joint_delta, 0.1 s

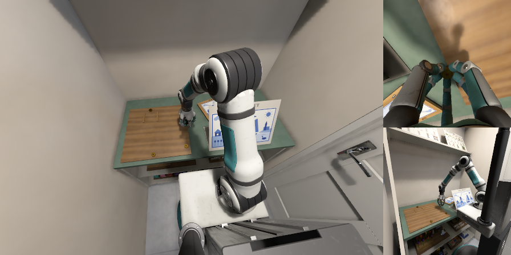R joints -16 28 113 0 39 2, 528 137 65, 0 0 -100, 97 24 0, 21, tips 0 -18 147, 18 -5 147, 11 15 147, -10 14 147, -18 -6 146. Torso joints 644. Base. Head -8 56. Camera 12 179 778, 55 -8 -83, -13 -99 0

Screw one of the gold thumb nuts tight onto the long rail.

R572513470499518474485t500509496i487503493m492489494r507491494l510504494 B500500500 E500500
